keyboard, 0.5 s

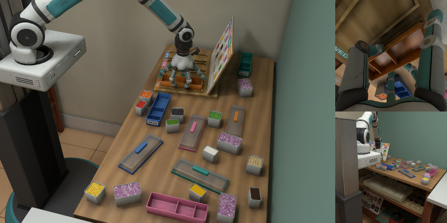R 81 906 1319, 0 100 2, -16 2 -99, 62, tips 0 -39 146, 104 -34 137, 23 32 146, -23 32 146, -102 -33 138. Base. Camera 954, 1 64 77, 100 -2 0

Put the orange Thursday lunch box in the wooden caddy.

> f1 z4 thumb 0 -17 5 index 5 -1 -4 middle 6 13 3 ring -4 14 4 little -4 -1 -3
